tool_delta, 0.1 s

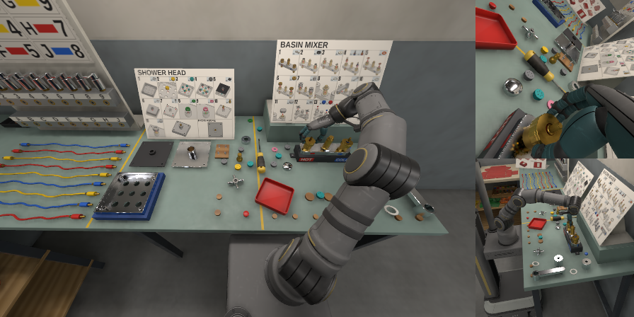R 289 438 461, 0 100 0, -99 0 13, 37, tips 13 14 105, 20 64 106, 5 64 106. Base. Head 0 50. Camera 1331, 0 77 64, 100 0 0

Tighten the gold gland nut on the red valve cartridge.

R500499500500500516483t500503500i500500499m500494500
